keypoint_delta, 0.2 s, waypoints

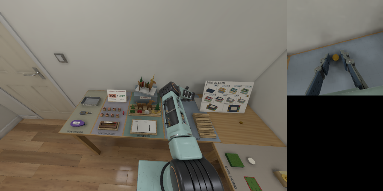R 389 755 749, 3 71 71, 100 1 -5, 36. Base. Camera 782, 0 71 71, 100 0 0

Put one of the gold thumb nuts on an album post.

R500502502523500498477499500 B500500500
